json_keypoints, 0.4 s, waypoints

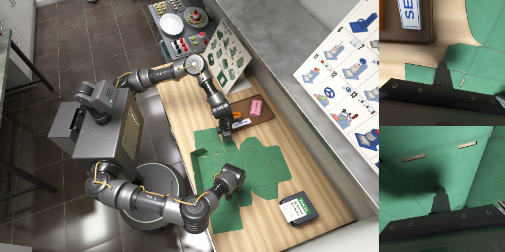R 532 -117 18, -30 35 -89, -94 -27 21, 0. L 571 115 30, 0 0 -100, 18 -98 0, 0. Base. Camera 489 -530 1183, -9 53 -84, 100 2 -9
{"right": {"points": [568.0, -159.1, 124.2, 541.8, -114.1, 15.6, 523.0, -119.6, 19.8]}, "left": {"points": [571.0, 115.2, 150.1, 572.7, 105.1, 30.2, 569.1, 124.7, 30.1]}, "base": [0.0, 0.0, 0.000]}

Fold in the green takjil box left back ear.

{"right": {"points": [567.3, -158.8, 110.4, 541.0, -114.5, 1.6, 522.2, -119.9, 5.8]}, "left": {"points": [586.3, 130.7, 143.1, 588.1, 120.7, 23.1, 584.4, 140.7, 23.1]}}
